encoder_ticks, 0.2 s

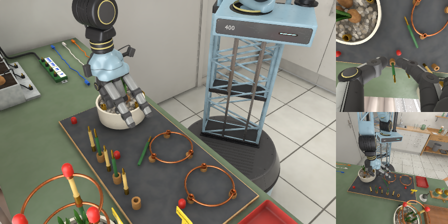R joints 47 39 21 106 -15 38 -81, 621 -319 177, 3 6 -100, 46 89 6, 16, tips 0 -21 176, 30 124 157, 0 19 178, -30 124 157. Torso joints 562. Camera 1207 55 684, -74 -26 -62, -32 95 -1
2584,2488,2286,3256,1875,2484,1123,16,0,-21,176,30,124,157,0,19,178,-30,124,157,562

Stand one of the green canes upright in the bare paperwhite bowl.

2569,2521,2305,3250,1847,2470,1075,16,0,-21,176,30,124,157,0,18,178,-30,124,157,562
